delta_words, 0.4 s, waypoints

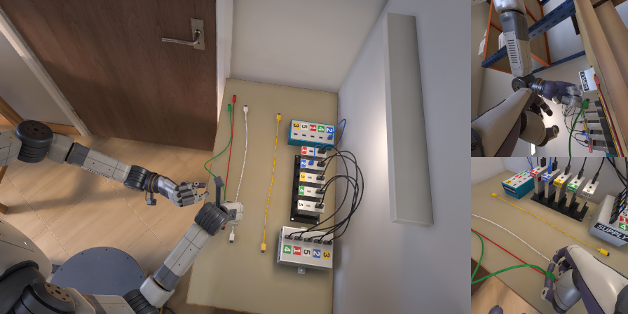R 6 1157 336, -34 85 41, 93 35 5, 3, tips 17 34 106, 21 59 108, 6 45 62, -10 43 56, -22 42 51. L -59 1086 361, 96 6 27, -27 45 85, 11, tips 15 -29 124, 15 -65 126, 6 -43 74, -10 -40 66, -22 -39 59. Base. Camera 2000, 4 91 40, 100 -4 0

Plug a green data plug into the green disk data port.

R left 9 up 27 away 16 tipnear 3 cw 5 tipleft 17 close 3t501507497i499492496m500500500r500500499l501499500 L right 11 down 24 near 33 tipnear 10 ccw 9 tipleft 8 close 1t500500500i500499499m500500500r500500500l500500500 B500500500
